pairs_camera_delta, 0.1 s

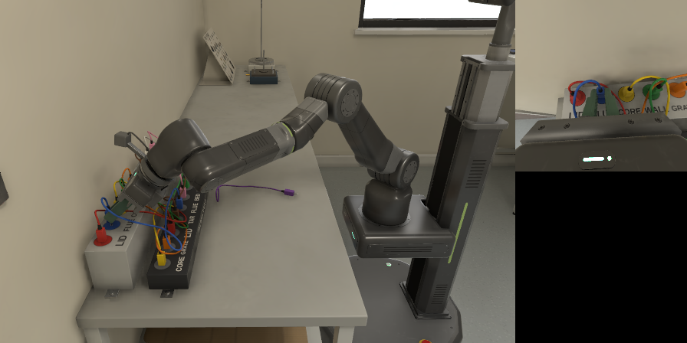R -296 85 778, -72 62 33, 0 -47 88, 13. Base. Camera 567, 0 -89 -46

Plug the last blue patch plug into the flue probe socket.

position x=-1 y=+12 z=+6 rotation rx=+0.1 ry=+0.5 rz=-0.9 grip=-13 | base forward=+0 left=+0 turn_left=+0.0
